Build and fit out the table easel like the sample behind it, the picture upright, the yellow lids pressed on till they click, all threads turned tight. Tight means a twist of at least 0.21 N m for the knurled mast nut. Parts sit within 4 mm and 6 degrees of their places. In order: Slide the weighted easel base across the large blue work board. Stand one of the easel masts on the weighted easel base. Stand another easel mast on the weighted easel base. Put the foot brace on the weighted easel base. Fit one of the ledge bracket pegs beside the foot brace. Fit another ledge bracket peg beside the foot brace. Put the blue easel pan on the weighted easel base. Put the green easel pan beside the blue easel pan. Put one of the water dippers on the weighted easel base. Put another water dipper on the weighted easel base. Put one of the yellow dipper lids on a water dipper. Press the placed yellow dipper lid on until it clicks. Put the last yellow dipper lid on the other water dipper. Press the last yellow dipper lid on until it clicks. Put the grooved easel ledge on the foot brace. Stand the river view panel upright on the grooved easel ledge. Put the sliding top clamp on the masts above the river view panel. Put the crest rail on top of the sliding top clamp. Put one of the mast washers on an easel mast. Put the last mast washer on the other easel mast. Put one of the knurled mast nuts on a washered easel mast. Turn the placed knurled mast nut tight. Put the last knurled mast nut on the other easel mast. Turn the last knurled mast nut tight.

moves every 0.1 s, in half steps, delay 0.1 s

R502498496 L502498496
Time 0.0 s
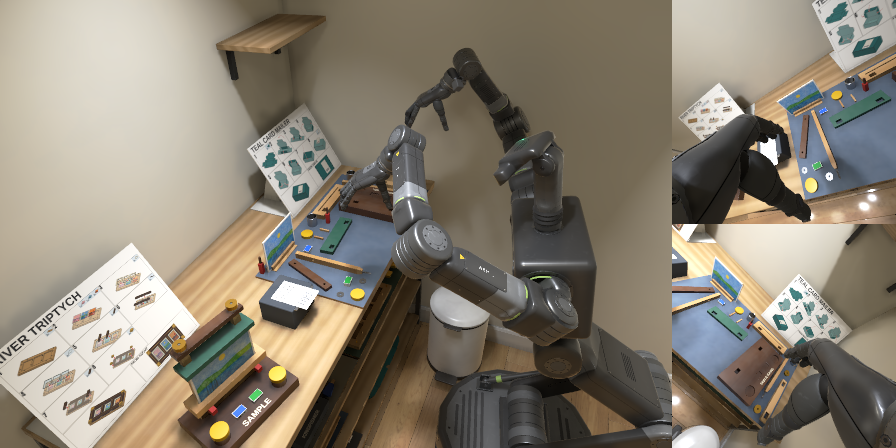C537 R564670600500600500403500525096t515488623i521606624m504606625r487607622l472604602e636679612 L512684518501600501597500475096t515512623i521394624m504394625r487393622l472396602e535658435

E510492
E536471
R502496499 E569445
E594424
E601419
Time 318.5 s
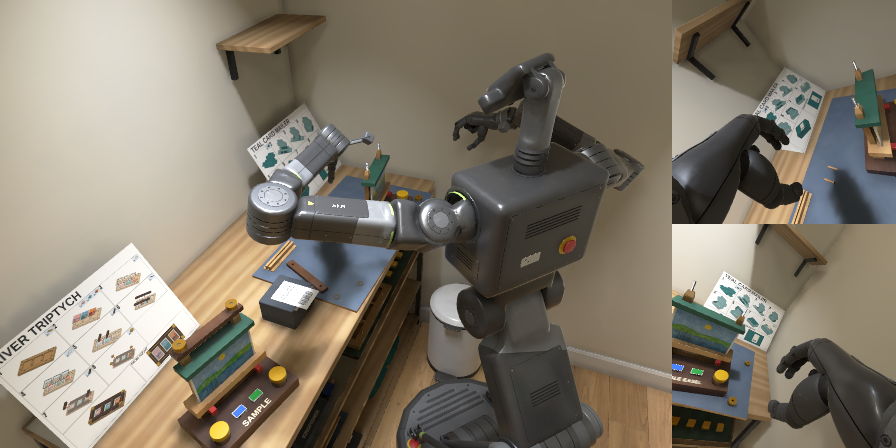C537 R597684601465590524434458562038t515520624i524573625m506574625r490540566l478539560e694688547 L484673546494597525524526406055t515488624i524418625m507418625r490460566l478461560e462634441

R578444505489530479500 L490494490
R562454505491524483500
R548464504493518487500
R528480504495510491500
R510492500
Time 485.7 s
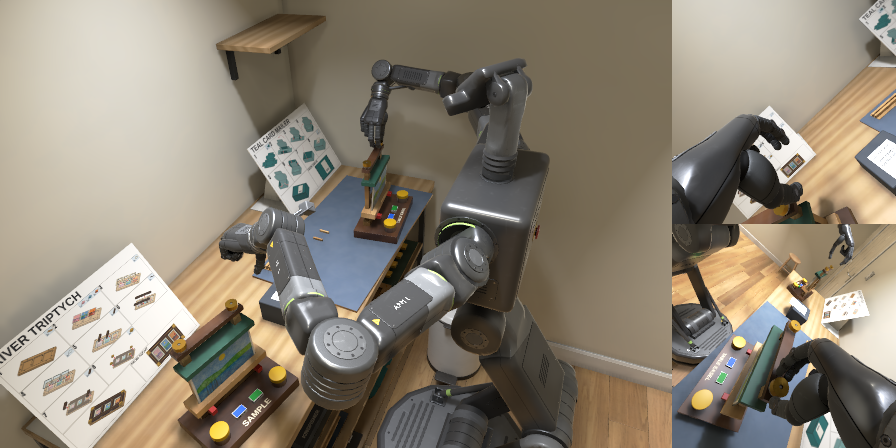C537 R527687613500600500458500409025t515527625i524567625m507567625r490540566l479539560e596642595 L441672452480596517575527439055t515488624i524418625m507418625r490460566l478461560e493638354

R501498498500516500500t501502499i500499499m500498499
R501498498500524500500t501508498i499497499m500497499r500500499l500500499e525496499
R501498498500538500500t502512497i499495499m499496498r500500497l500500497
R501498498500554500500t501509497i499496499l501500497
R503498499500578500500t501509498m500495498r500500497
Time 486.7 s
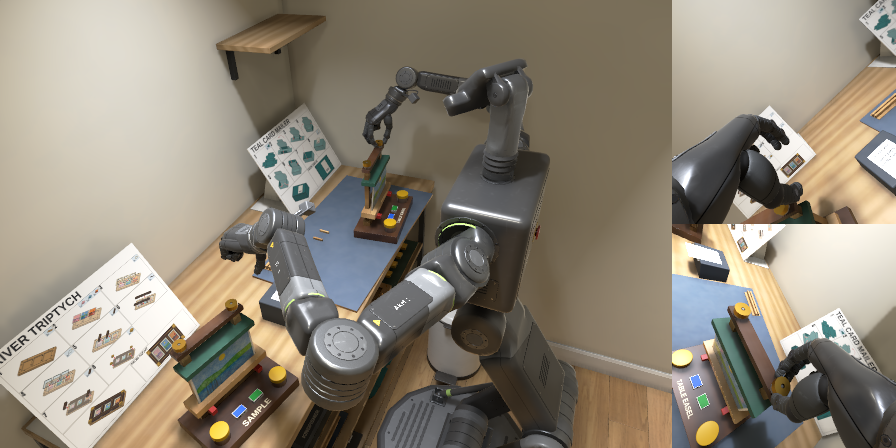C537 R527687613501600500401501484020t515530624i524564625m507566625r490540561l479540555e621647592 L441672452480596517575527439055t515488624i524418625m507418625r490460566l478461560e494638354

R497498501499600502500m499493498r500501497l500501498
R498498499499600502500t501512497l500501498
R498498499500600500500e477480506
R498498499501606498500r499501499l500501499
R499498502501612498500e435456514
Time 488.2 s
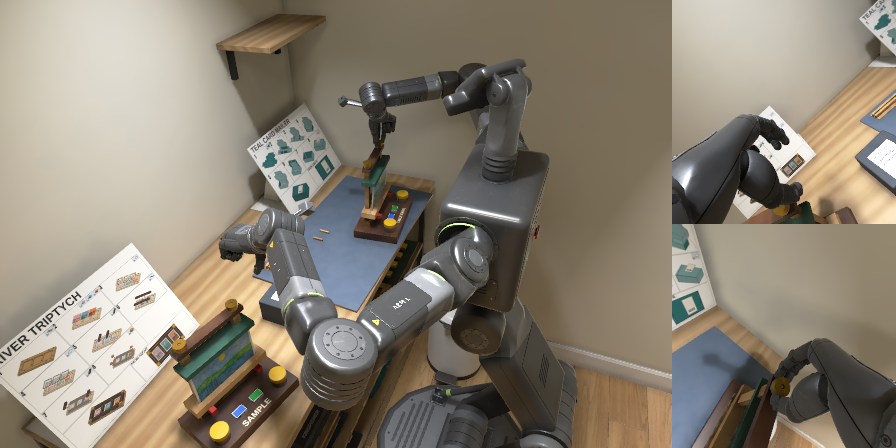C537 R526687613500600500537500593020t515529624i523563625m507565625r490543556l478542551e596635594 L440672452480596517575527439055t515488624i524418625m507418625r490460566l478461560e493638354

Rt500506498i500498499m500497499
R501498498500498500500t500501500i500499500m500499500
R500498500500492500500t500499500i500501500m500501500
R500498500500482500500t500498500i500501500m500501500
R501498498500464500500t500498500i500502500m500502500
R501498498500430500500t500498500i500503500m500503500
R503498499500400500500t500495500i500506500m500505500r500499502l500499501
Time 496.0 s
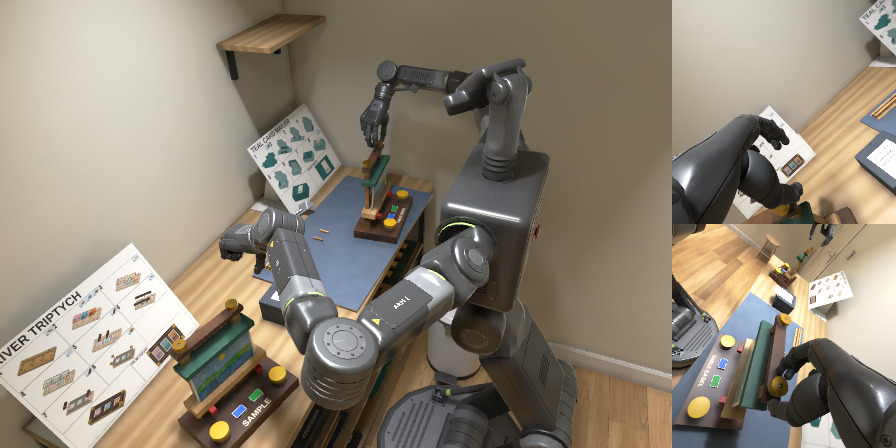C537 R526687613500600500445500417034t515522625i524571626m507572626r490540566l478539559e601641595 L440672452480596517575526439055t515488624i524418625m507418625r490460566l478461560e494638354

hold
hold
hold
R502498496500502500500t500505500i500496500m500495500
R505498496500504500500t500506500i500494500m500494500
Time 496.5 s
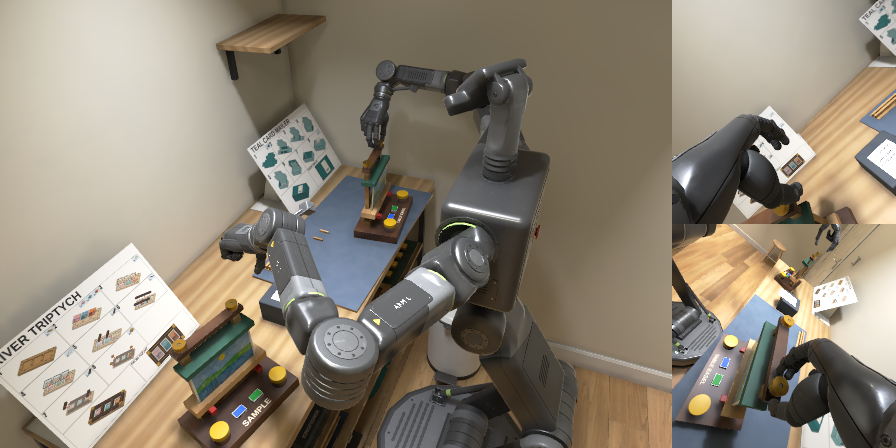C537 R526687613500600500446500416034t515522625i524571626m507572626r490540566l478539559e600641595 L441672452480596517575527439055t515488624i524418625m507418625r490460566l478461560e493638354

R505496498500506500500t500506500i500494500m500494500
R503496499500510500500t500506500i500494500m500494500
R501498498500516500500t500503499i499499499m500498499
R501498498500524500500t501507498i499497499m500496498r500501498l501500499
R501498498500538500500t502513496i499495498m499495497r500500497l501500497
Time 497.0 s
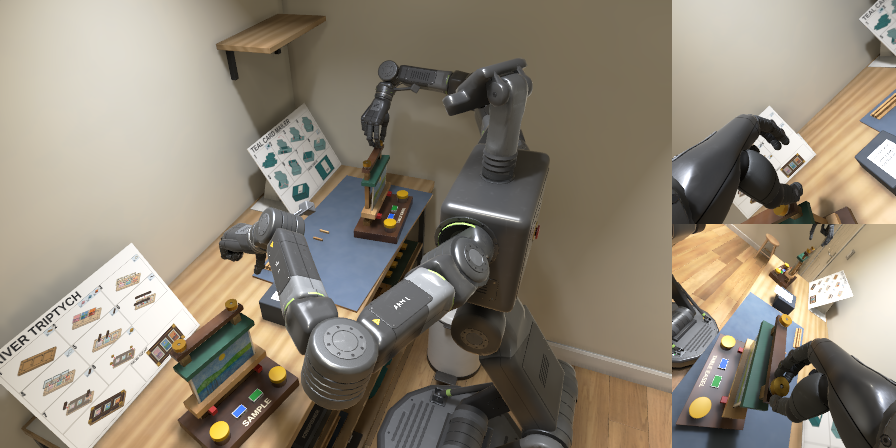C537 R527687613500600500440500420022t515527625i524564626m507565626r490540566l478539559e603641595 L441672452480596517575527439055t515488624i524418625m507418625r490460566l478461560e493638354

R501498498500554500500r500500497
R501498498500576500500t502513496i499494498m500493497r500500497l501500497
R503496499502596501500r500500497
R501496498502602501500t501508498i499495499m500495498r500500497l501501498
R501496498502602501500t501510498i499494499m499494498r500500497l500500498
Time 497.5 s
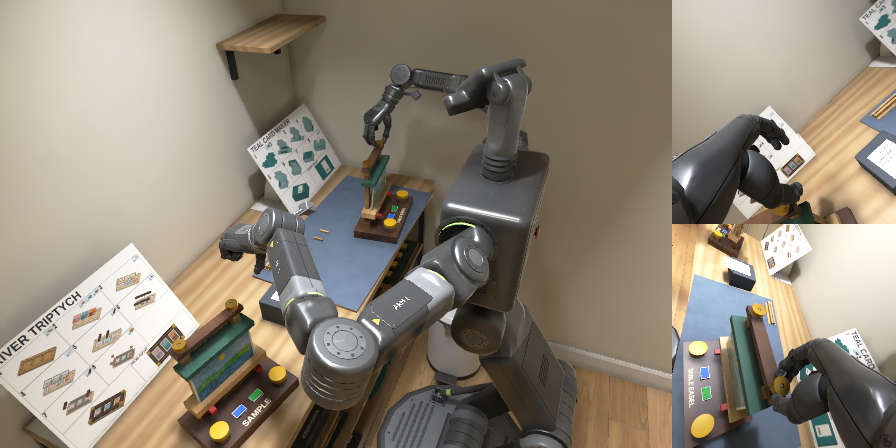C537 R527687613501600500407501462020t515529624i524564625m507565625r490540562l479539556e617645593 L441672452480596517575527439055t515488624i524418625m507418625r490460566l478461560e493638354

R498498499499600502500t502512497m499493498l500500498
R498498499499600502500i499493498r500501497l500500498
R498498499500600500500l500501498
R497498501500600500500e482482504
R497498501500602500500t502513497r499501499l500501499
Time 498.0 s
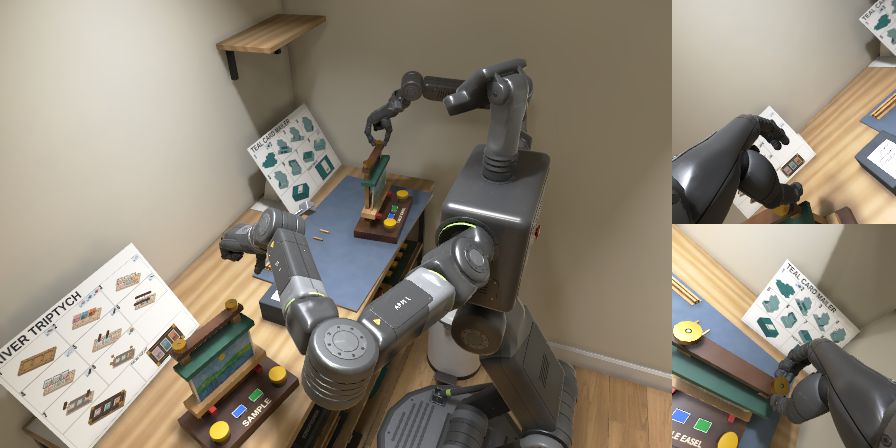C537 R527687613500600500411500546020t515529624i524564625m506564625r490541558l479540552e625649591 L441672452480596517575527439055t515488624i524418625m507418625r490460566l478461560e493638354

R499498502500606500500e443456511
R500498500500610500500t502512497i499495499m500495498r500501499l500501499
R500496500501610498500t502513497m500494498r500501499
R499498502501610498500t502511497m500495498
R499498502500610500500t501509498i499496499m500496499r500501499l500501500
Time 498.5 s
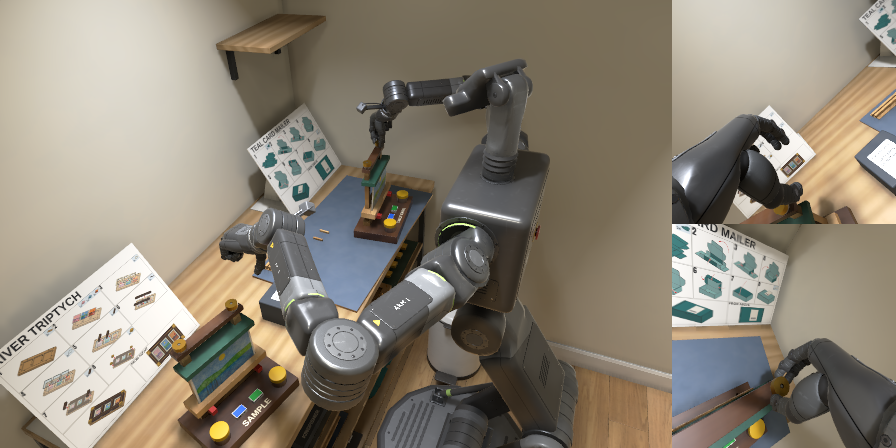C537 R527687613500600500481500598020t515528624i524564625m506564625r490542556l478541551e611639593 L441672452480596517575527439055t515488624i524418625m507418625r490460566l478461560e493638354

R500498500502592501500t501511497i499495498m500495498e417470496
R501498498501550498500t502512497
Rt502510498i499496499m500496498
R503498499500502500500
Rt502509498m500495498
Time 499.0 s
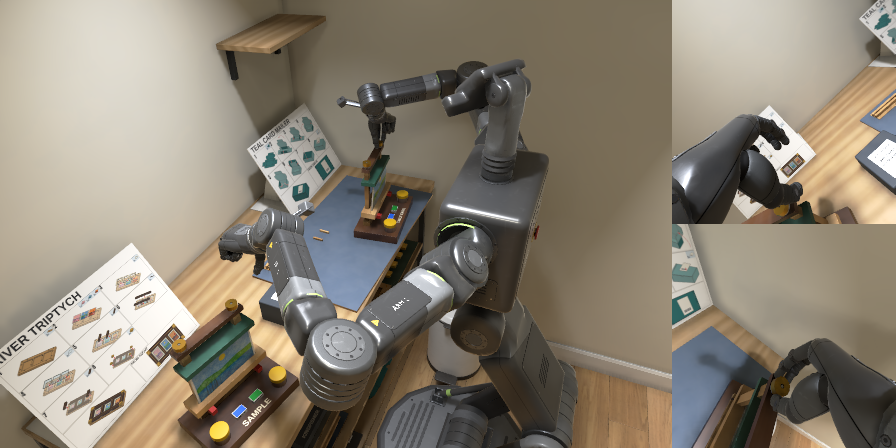C537 R526687613501600500540499592020t514528624i524564625m506564626r490543556l478542551e595634593 L440672452480596517575526439055t515488624i524418625m507418625r490460566l478461560e493638354

hold
Rt502508498i500497499m500496499
R500498500500498500500t501503500i500499500m500499500
R499498502500496500500t500499500i500501500m500501500
R499498502500486500500t500499500
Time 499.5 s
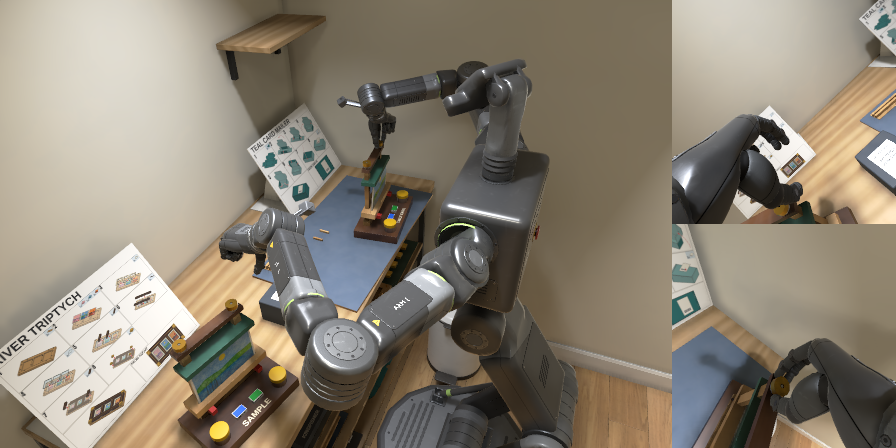C537 R526687613500600501539499592021t514528625i524564625m506565626r490543556l478542551e595634593 L440672452480596517575527439055t515488624i524418625m507418625r490460566l478461560e493638354

R500498500500474500500t500498500i500502500m500502500
R503498499500442500500t500498500i500503500m500503500
R502498501499408502500t500496500i500505500m500505500r500500501l500500501
R503498499497388501500i500505500r500499504l501498503
R503498499500382500500r500497505l501497504
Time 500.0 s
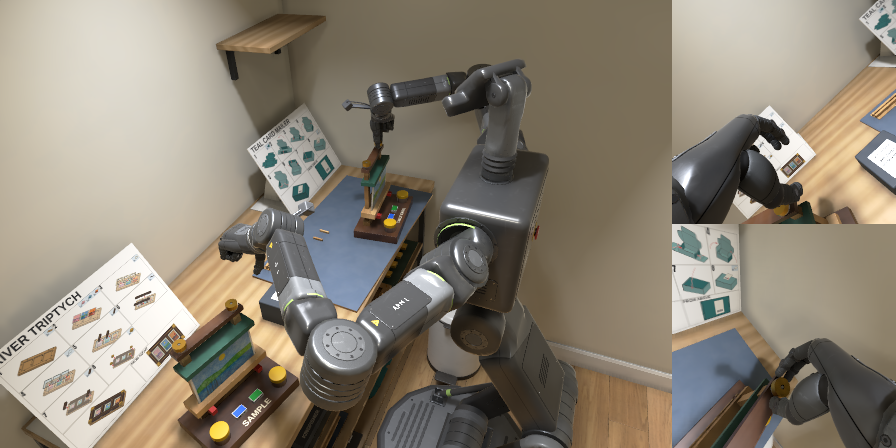C537 R526687613500600500502500600029t514525625i524568625m506569626r490543556l478542551e605637594 L440672452480596517575526439055t515488624i524418625m507418625r490460566l478461560e493638354

R503498499502384501500t501499500r500498506l500499503
R501498498500388500500r500500504l500499502
R500498500499394502500r500500504l500500502
R498498499499400502500
R497498501499404502500r500500502l500500502e506502496
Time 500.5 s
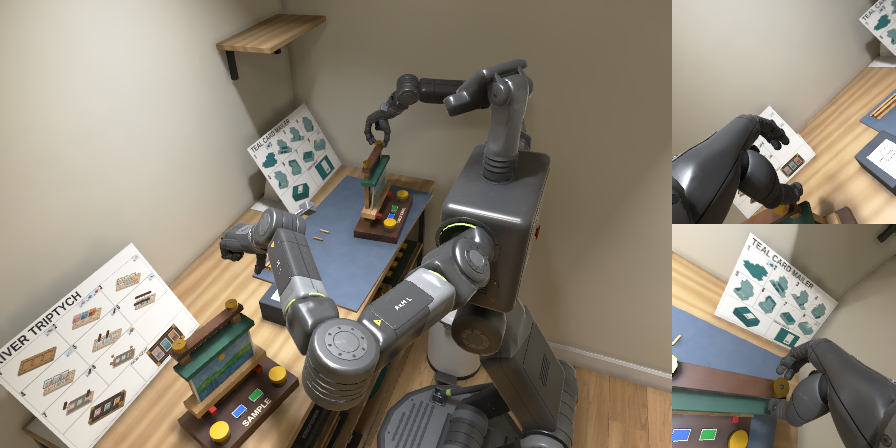C537 R526687613501600500418501557034t515522625i524571626m506571626r490541563l478540556e624648591 L441672452480596517575527439055t515488624i524418625m507418625r490460566l478461560e494638354

R498498499500404500500r500500502
R499498502500404500500l500500502
R500500500500402500500
R498498499499396502500l501500502
R499498497499390502500
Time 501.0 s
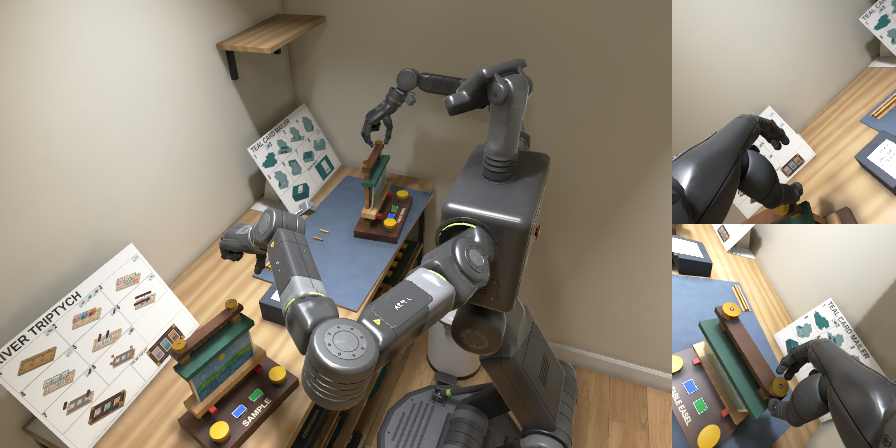C537 R527687613501600500402501479034t515522625i524571626m506571626r490540566l478540558e620646592 L441672452480596517575527439055t515488624i524418625m507418625r490460566l478461560e493638354

R499498497500384500500e395476512
R497498496500406500500
R496496498500448500500
R501498498
hold
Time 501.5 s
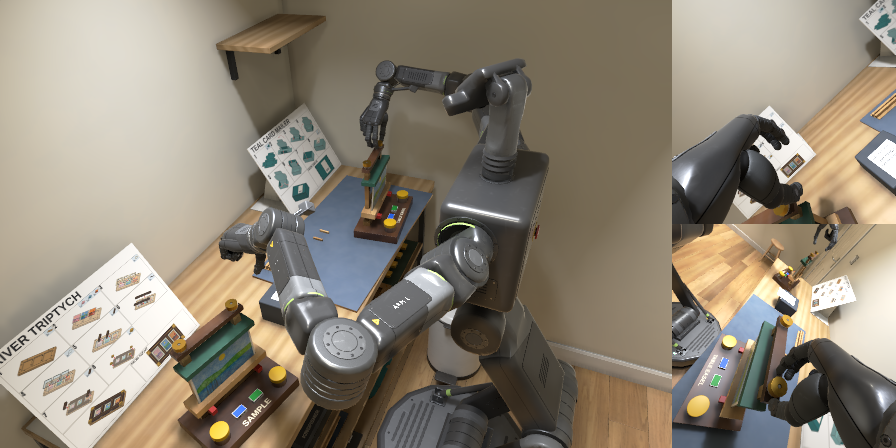C537 R526687613500600500447500415034t515522625i524571626m506571626r490540566l479539560e600642595 L440672452480596517575526439055t515488624i524418625m507418625r490460566l478461560e493638354

hold
hold
hold
R503498499500502500500t500506500i500494500m500494500
R506498496500504500500i500490500
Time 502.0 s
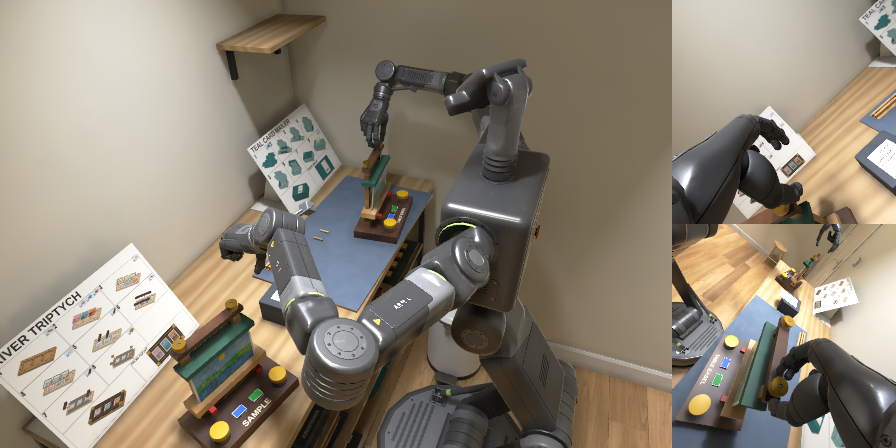C537 R526687613500600500447500415034t515522625i524571626m506571626r490540566l479539560e600642595 L441672452480596517575527439055t515488624i524418625m507418625r490460566l478461560e493638354

R506498496500506500500t500506500i500494500m500494500
R504498497500510500500t500506500i500495500m500494500
R503498499500516500500t500503499i500498499m500498499
R501498498500524500500t501508498i499496499m500496498r500500498l500500498
R500498500500538500500t502512496i499494498m499493496r500500497
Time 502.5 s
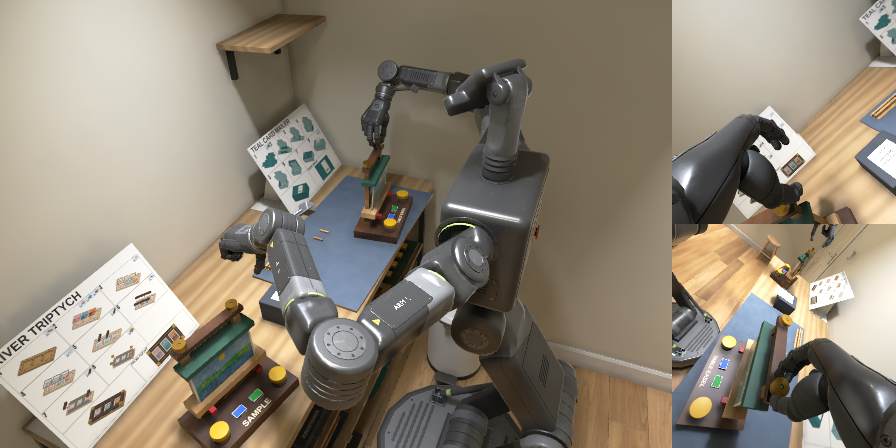C537 R527687613500600500441500419021t514528625i524563626m507565627r490540566l479539560e603643595 L441672452480596517575527439055t515488624i524418625m507418625r490460566l478461560e493638354

R502498501502554501500t502513496l500500497
R503498499502578501500t502514496i499493498m499492497r500500497
R503496499502598501500t502513497r500500497l501501498
R503496499500604500500l501501498
R500498500501602503500r500500497l500501498
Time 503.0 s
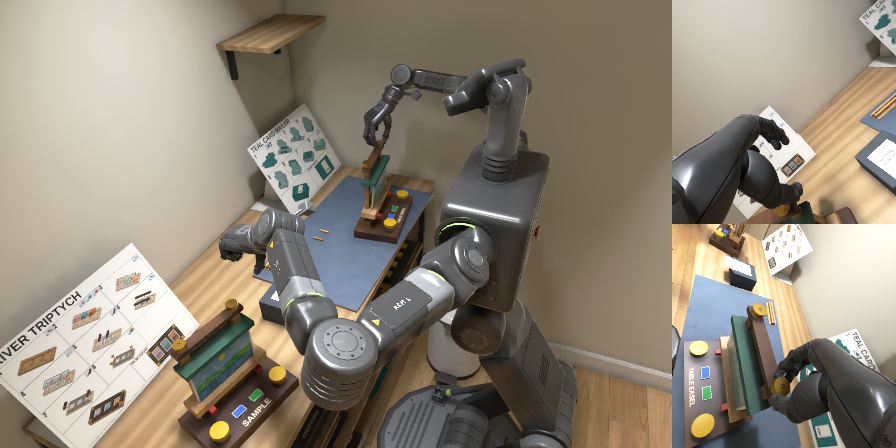C537 R527687613501600500408501462019t515530624i524563625m506565625r491540562l479540556e617646593 L441672452480596517575527439055t515488624i524418625m507418625r490460566l478461560e493638354

R499498502501600503500
R499498502502598501500t501512496r500500497l500500498
R499498502500598500500
R499498502500600500500m500492497r499501498l500501498e483484503
R497498501500602500500
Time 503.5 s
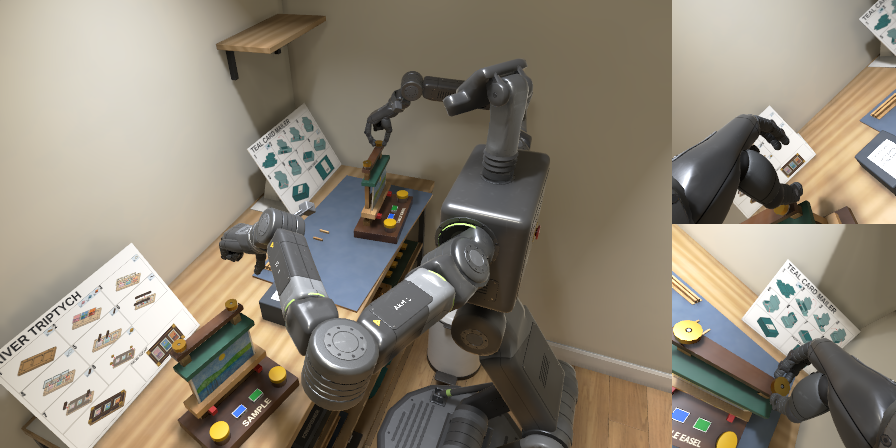C537 R527687613501600500411500545019t515529624i524563625m506565625r491540558l479541553e625649591 L441672452480596517575527439055t515488624i524418625m507418625r490460566l478461560e493638354

R498496499500606500500
R500498500502610501500r500501499l500500499e424456513
R500498500502612501500
R500496500500612500500
R500498500500610500500r500501499
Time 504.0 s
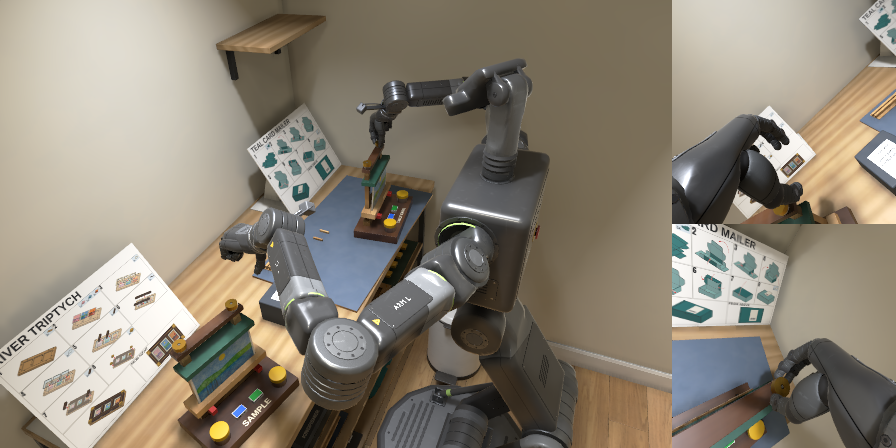C537 R527687613500600500481500598019t515529624i524562625m506564625r490542557l478542551e611641594 L441672452480596517575526439055t515488624i524418625m507418625r490460566l478461560e493638354

R500498500501594498500
R501496498501556498500
R503496499500520500500
hold
R503496499500500500500
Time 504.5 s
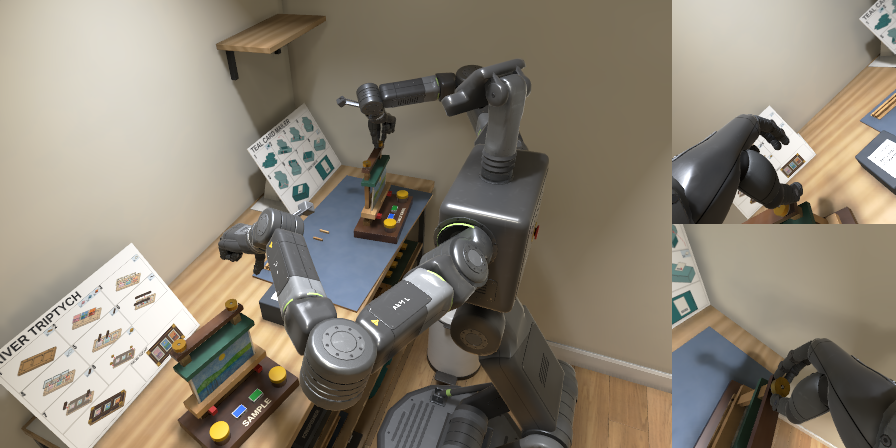C537 R526687613500600500542499591019t515529624i524562625m506564625r490542556l478542551e595636594 L440672452480596517575526439055t515488624i524418625m507418625r490460566l478461560e493638354

hold
Rt501512497i499495499m500494498r500501500
R501498498500498500500t500505499i499498499m500497499e501492498
R500496500500496500500t500499500i500501500m500501500r500499500
R500496500500488500500t500499500i500501500r500499500
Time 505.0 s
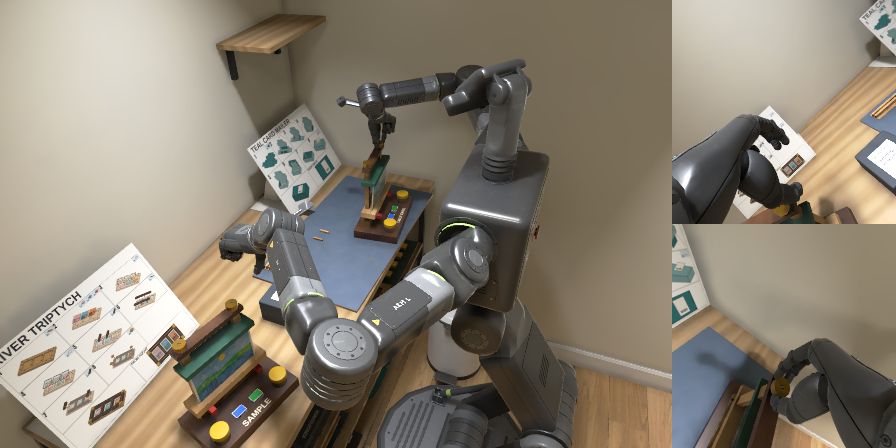C537 R526687613500600500542499591020t515529624i524562625m506565626r490543556l478542551e594636594 L440672452480596517575526439055t515488624i523418625m507418625r490460566l478461560e493638354

R500498500500476500500t500498500i500502500m500502500
R501498498500444500500t500498500i500502500m500502500
R501498498499412502500t500496500i500505500m500504500
R503498499499392502500t500496500i500507500m500505500r500498503l500499504
R504498500500386500500r500499506l500499503
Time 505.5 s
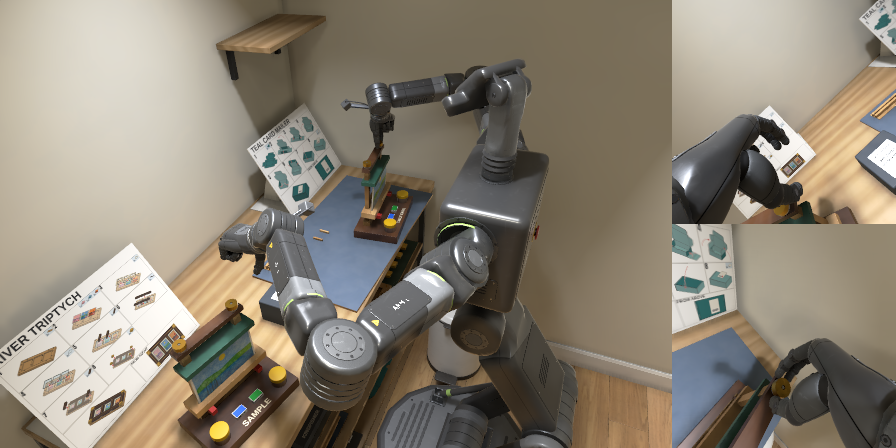C537 R526687613500600500507500600027t514525624i524566625m506568626r490542556l478542551e603638594 L440672452480596517575526439055t515488624i523418625m507418625r490460566l478461560e493638354

R503500499500386500500r500499505l501498506
R500498500500388500500
R500498500499394502500r500500502l500500503
R500498500499398502500r500500502l500500502
R500498500499402502500r500500502
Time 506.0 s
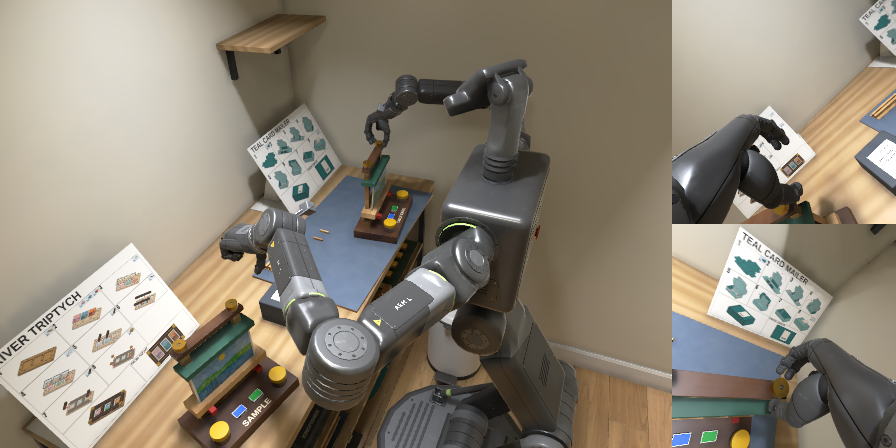C537 R526687613501600500422501563034t514522624i524571625m506572626r490540562l479539558e623648591 L441672452480596517575527439055t515488624i524418625m507418625r490460566l478461560e494638354

R498500499499404502500r500500502e494492499
R497498501499404502500r500500502
R497496501500400500500l500500501
R500500500500396500500
R498498499500392500500e418478515
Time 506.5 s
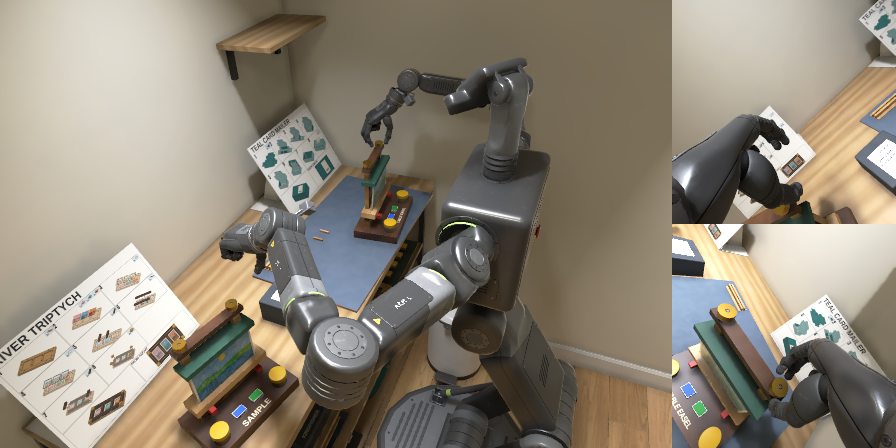C537 R527687614501600500401501483034t514522624i524571625m506572626r490540565l478539559e620647592 L441672452479596517575527439055t515488624i524418625m507418625r490460566l478461560e493638354

R499498497500388500500
R499498497500384500500e386476507
R499498497500386500500
R499498497500416500500
R499498497500458500500
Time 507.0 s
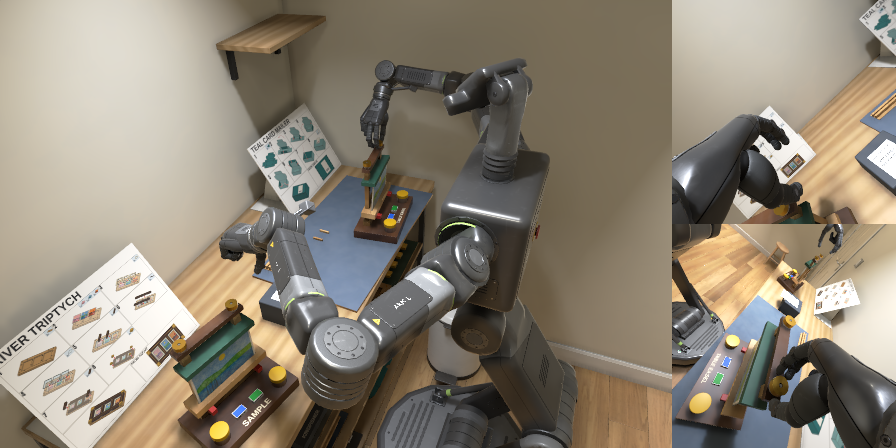C537 R526687614500600500457500410034t514522624i524571625m506572626r490540566l478539560e596642595 L441672452479596517575527439055t515488624i524418625m507418625r490460566l478461560e493638354

hold
hold
hold
hold
R504498497t501501500i500499500m500498500
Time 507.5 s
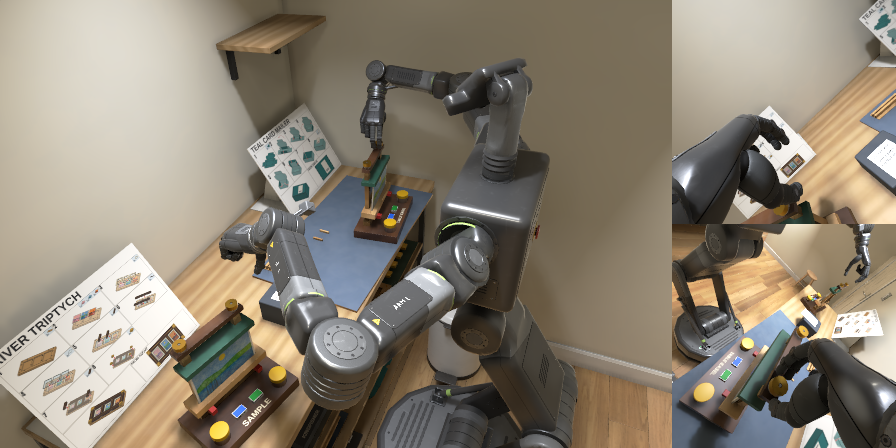C537 R526687613500600500474500403034t514522624i524571625m506572626r490540566l478539560e590641594 L441672452480596517575527439055t515488624i523418625m507418625r490460566l478461560e493638354

R507498499t501507500i500493500m500493500
R507498499500502500500t500512500i500489500m500489500
Rt500505499i499498500m500497499l501500499
R501496498500502500500t501510497i499497498m500495497r500500498l501500498
R501498498500502500500t502517494i499494497m500492496r500500497l501500497
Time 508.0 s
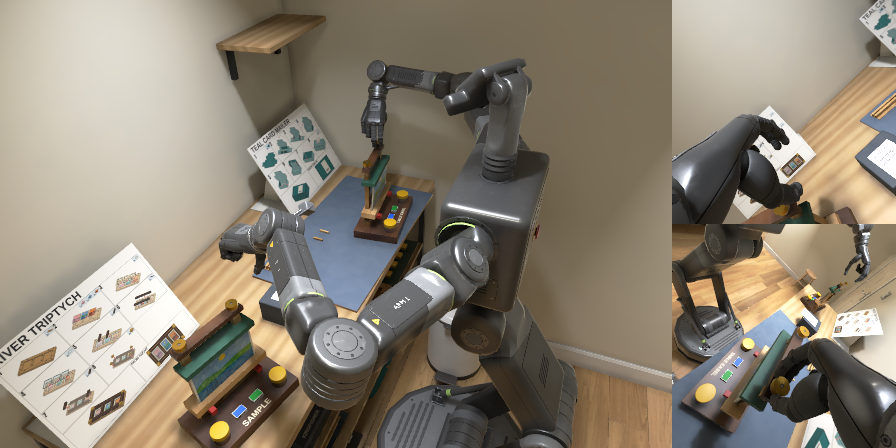C537 R527687613500600500473500404022t515528625i524565626m506565626r490540566l479539560e592642595 L440672452480596517575527439055t515488624i524418625m507418625r490460566l478461560e493638354

R501498498500506500500t502518494i499492497
R501496498500510500500i499492498m500490496r500500497l500500497
R501496498500522500500t501516495r500500497
R501496498500538500500l500500498
R503496499502570501500r500500497l501501498e576502501
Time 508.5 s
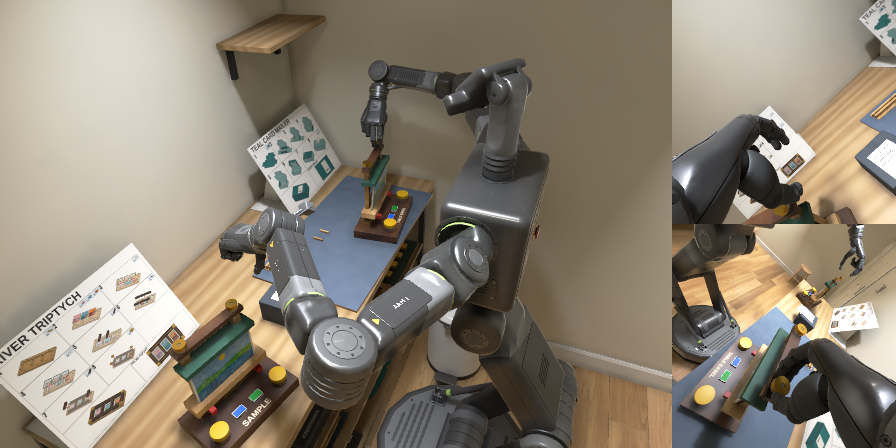C537 R527687613500600500466500406019t515531623i524564624m507565625r490540561l479539555e594642595 L440672452480596517575526439055t515488624i524418625m507418625r490460566l478461560e493638354

R503496499502602501500
R504496497500616500500r500501497l500501498
R504496497499616502500
R503498499501610503500
R500496500502604501500t502517495r499501499l500501499
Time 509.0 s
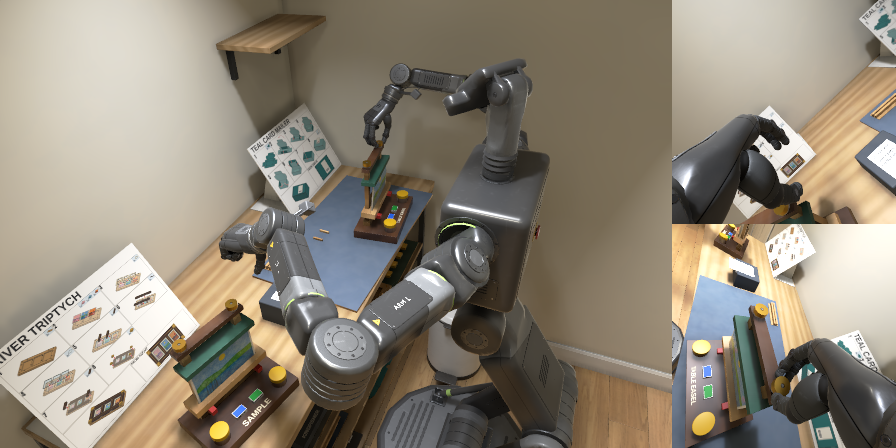C537 R527687613501600500408501460019t515531624i524564625m507566625r491541557l479541552e616645593 L441672452480596517575527439055t515488624i524418625m507418625r490460566l478461560e494638354

R500496500502602501500
R499498502502598501500
R500498500502596501500m499490496r500501499l500500499
R499496502502570501500
R499496502501534503500
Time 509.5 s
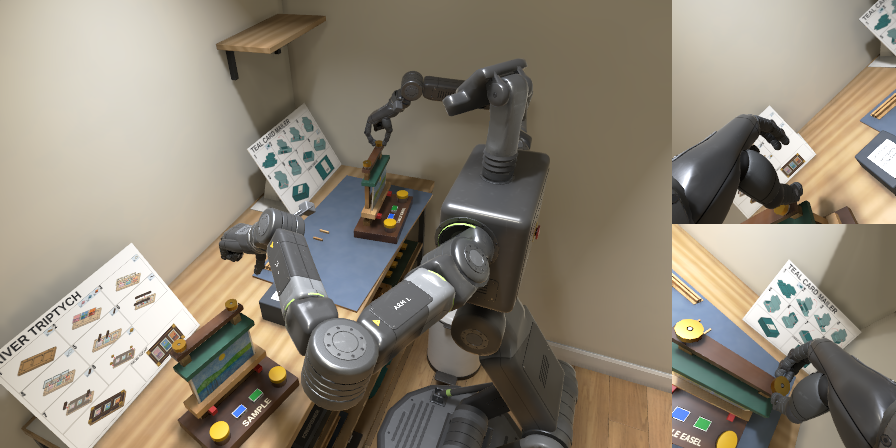C537 R527687613501600500410501544019t515531624i524564625m507566625r490542556l478542551e626649591 L441672452480596517575527439055t515488624i524418625m507418625r490460566l478461560e493638354

R501496503500510500500
hold
hold
Rt503523492i498490497m499487495
Rt505532486i498486495m499483492
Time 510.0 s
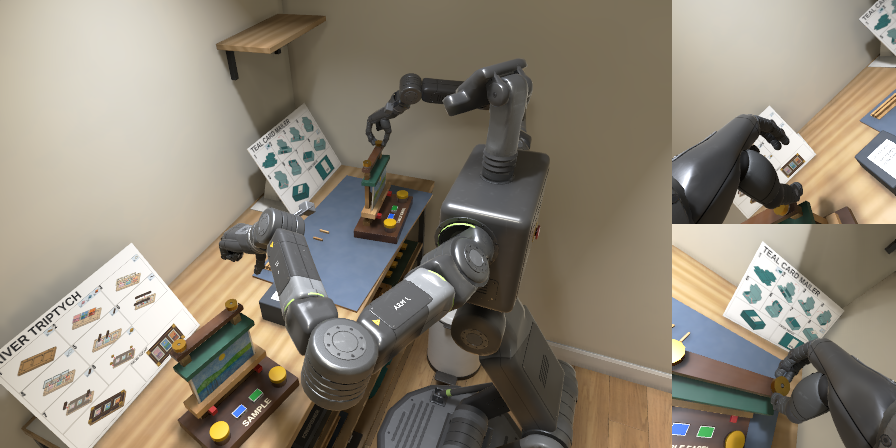C537 R527687613500600500418500557019t515531624i524564625m507565625r490542556l478541551e625649591 L441672452480596517575527439055t515488624i523418625m507418625r490460566l478461560e493638354

R500496500500506500500i498485495r500501500
R499496502500528500500t505533485i497484495m499481492e488486501
R497496501500550500500
R496496500500560500500
R495498497500562500500
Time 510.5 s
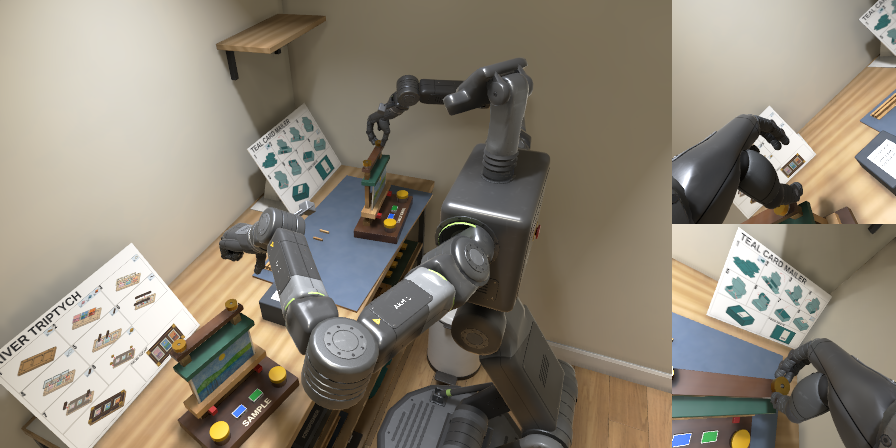C537 R527687613500600500433500574018t515531624i523563625m507565625r490543556l478541551e623647591 L441672452479596517575527439055t515488624i524418625m507418625r490460566l478461560e493638354

R496498498500562500500
R499498497500564500500e452468507
R499498497500564500500
R500496500500562500500
R500498500500562500500
